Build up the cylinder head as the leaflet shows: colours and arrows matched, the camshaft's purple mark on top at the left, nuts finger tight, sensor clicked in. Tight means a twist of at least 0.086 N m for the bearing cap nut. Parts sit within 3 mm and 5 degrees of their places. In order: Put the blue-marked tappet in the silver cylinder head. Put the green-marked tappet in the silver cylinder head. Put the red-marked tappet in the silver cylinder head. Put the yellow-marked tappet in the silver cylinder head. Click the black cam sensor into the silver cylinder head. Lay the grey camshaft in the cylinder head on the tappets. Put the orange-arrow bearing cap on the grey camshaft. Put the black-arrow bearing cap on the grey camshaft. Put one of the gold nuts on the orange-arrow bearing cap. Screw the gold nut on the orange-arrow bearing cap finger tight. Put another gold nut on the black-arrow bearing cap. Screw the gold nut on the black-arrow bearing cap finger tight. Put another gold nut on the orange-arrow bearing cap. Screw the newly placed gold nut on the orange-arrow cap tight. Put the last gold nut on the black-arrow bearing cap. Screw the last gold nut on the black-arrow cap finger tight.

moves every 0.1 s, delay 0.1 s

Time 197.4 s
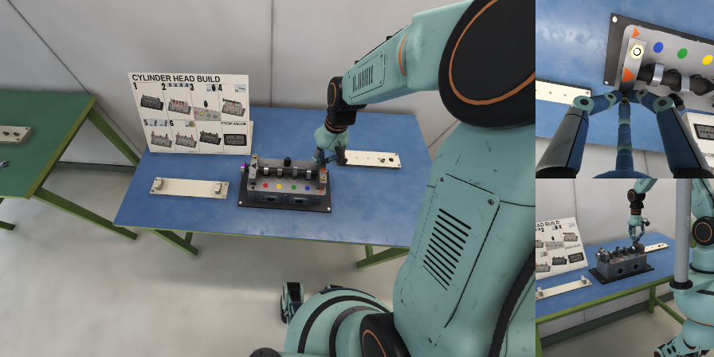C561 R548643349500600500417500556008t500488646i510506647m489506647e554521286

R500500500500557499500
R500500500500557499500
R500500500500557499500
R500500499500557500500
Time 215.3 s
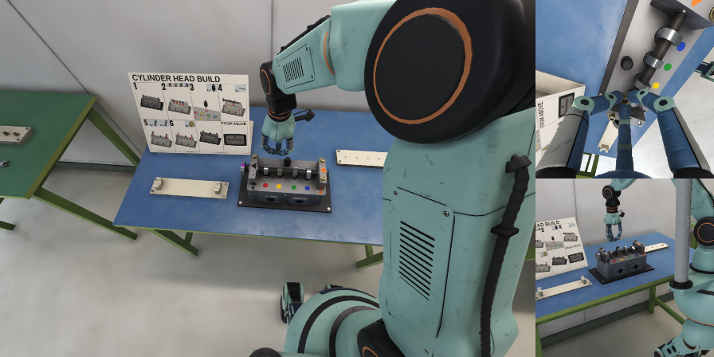C560 R506634349500600500492500400008t500488646i511506646m489506646e538522285

R458496469499470501500
R469503471500472501500
R482508478500477501500
R492507487499486500500
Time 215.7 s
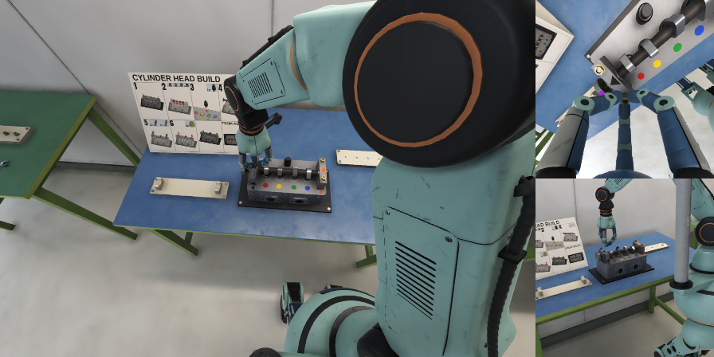C560 R493635338500600501529501404008t500488646i511506646m489506646e533521281

hold
hold
R500500501
R499501500
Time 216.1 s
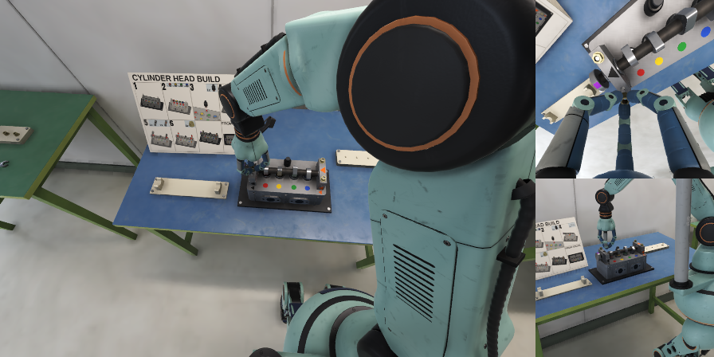C561 R492636336500600500537500407008t500488646i511506646m489506646e532521280

R498507500
R498514501
R498515501
R499511500
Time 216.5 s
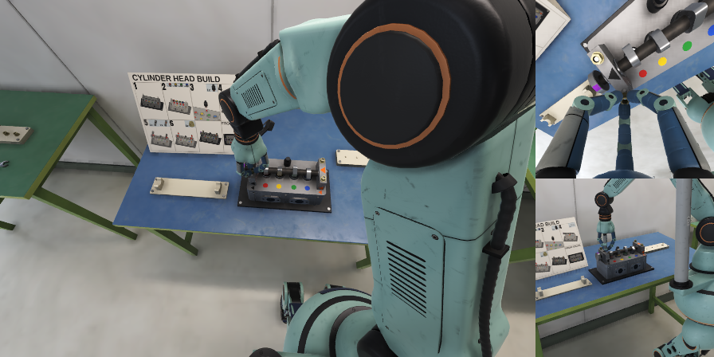C561 R491640336500600500537499407008t500488646i511506646m489506646e531522282

R500507499
R501505500
R500503501501505500500
R500501500501514500500
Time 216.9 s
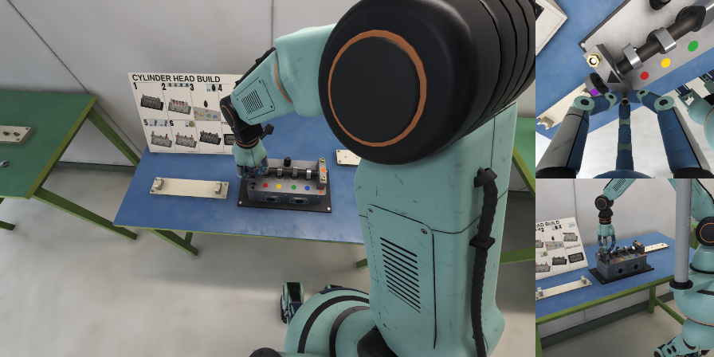C560 R491643336500600500534500406008t500489646i511506646m489506646e530524283

R500501500500532500500
R500501500500548500500
R500501500500556500500
R500501500500557500500
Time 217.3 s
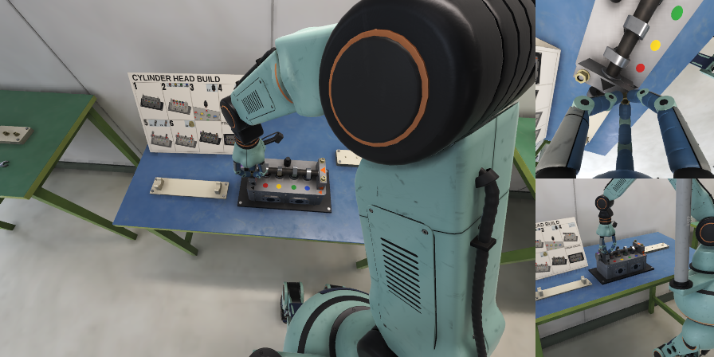C561 R491643336500600500483500401008t500489646i511506646m490506646e530523283

R500501500500558499500
R500501500500557499500
R500501500501557499500
R500501500501557500500
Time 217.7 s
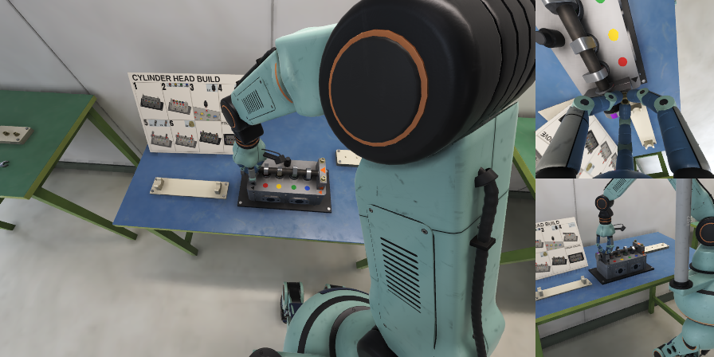C561 R491643336500600500409500458008t500488646i512505646m490506646e530523283

R500501500500557500500
R500501500500558500500
R499501500500558499500
R499501500500557499500
